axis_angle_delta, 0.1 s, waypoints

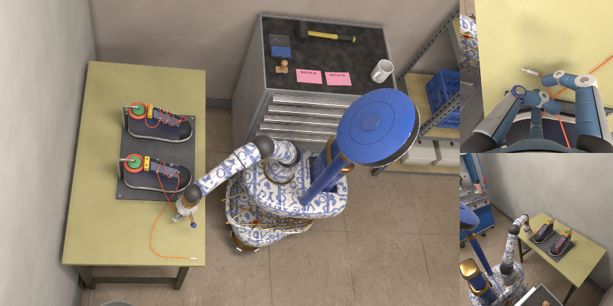R 518 284 31, 8 -1 -100, 98 -16 8, 26, tips 0 28 102, 15 9 133, -16 9 133. Base. Camera 627 930 1962, -14 -44 -89, -99 -2 17

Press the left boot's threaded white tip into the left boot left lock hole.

position: 0.1 0.0 0.0; rotation: -0.13 0.12 0.98 0.8; gripper: 2.6; thumb: 0.0 0.0 0.0; index: 0.1 -0.1 0.0; middle: 0.0 0.0 0.0
base: 0.0 0.0 0.0
